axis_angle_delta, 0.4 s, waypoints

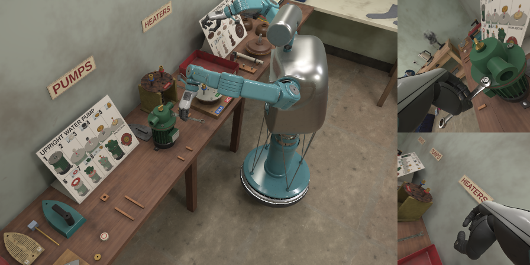R 536 -270 334, 41 8 -91, 89 19 42, 5, tips 18 32 106, 18 62 108, 6 43 74. L 551 285 185, -3 5 -100, -18 -98 -4, 8, tips 15 -35 124, 24 -58 125, 7 -58 125. Base. Camera 281 1415 1347, 12 -66 -74, -98 -18 0

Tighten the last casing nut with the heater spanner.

right position: 0.0 0.0 0.0; gripper: 0.5; thumb: 0.0 0.0 0.0; index: 0.0 -0.1 0.0; middle: 0.0 0.0 -0.1
left position: 0.3 1.3 0.0; rotation: 0.00 0.00 -1.00 10.5; gripper: 0.0; thumb: 0.5 -2.2 -0.8; index: -0.2 1.0 -0.4; middle: 0.0 1.0 -0.5
base: 0.0 0.0 0.0
